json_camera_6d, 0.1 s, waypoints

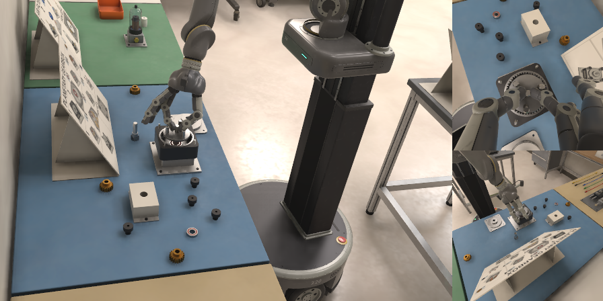R -148 -78 1618, -23 96 13, -97 -24 7, 5, tips 0 -15 175, 30 94 176, 0 13 177, -30 94 176. Base. Camera 1044, 12 -79 -59
{"arm": {"position": [-0.148, -0.078, 1.618], "rotation": [-0.099, 0.111, -0.989, -0.968, -0.243, 0.069], "gripper": 0.005, "thumb": [0.000, -0.015, 0.175], "index": [0.030, 0.094, 0.176], "middle": [0.000, 0.013, 0.177], "ring": [-0.030, 0.094, 0.176]}, "base": [0.000, 0.000, 0.000]}

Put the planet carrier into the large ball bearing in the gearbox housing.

{"arm": {"position": [-0.148, -0.075, 1.620], "rotation": [-0.104, 0.117, -0.988, -0.969, -0.236, 0.074], "gripper": 0.000, "thumb": [0.000, 0.008, 0.163], "index": [0.030, 0.094, 0.176], "middle": [0.000, -0.022, 0.157], "ring": [-0.030, 0.094, 0.176]}, "base": [0.000, 0.000, 0.000]}
